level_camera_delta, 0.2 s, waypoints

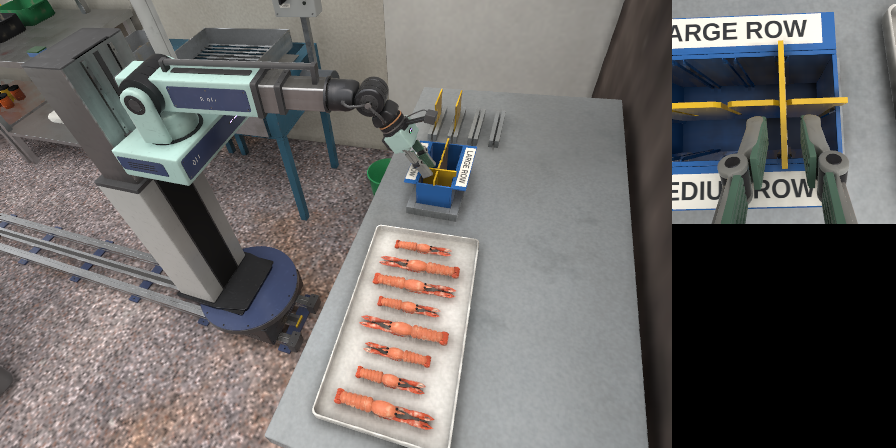R 129 687 797, 53 82 -21, -37 0 -93, 24. Base. Camera 799, -11 73 67, 99 15 0

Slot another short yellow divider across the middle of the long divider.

R495469516500498500500 B500500500
